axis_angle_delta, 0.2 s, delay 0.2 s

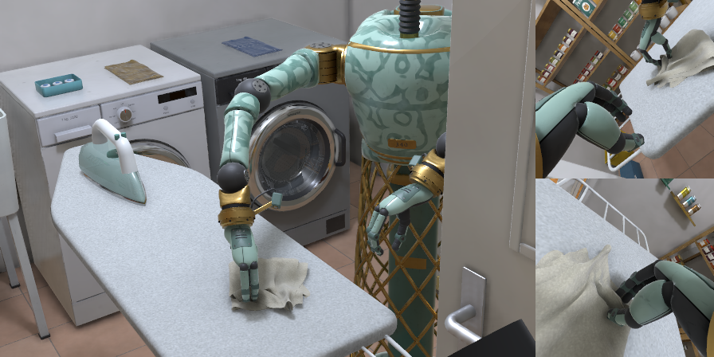R 571 -195 900, 1 1 -100, 92 39 1, 19, tips 13 23 105, 18 54 106, 4 55 105. L 504 33 982, 19 -13 -97, -74 63 -23, 30, tips 12 -18 104, 18 -60 105, 3 -60 105. Camera 1613 223 1642, -85 -30 -42, -31 95 -6

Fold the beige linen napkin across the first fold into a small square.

right position: -0.2 0.0 0.0; gripper: 0.3; thumb: 0.0 0.8 0.0; index: 0.0 -1.1 0.0; middle: 0.0 -0.9 0.0
left position: 0.0 0.0 0.0; gripper: 3.0; thumb: 0.0 0.0 0.0; index: 0.0 0.0 0.0; middle: 0.0 0.0 0.0
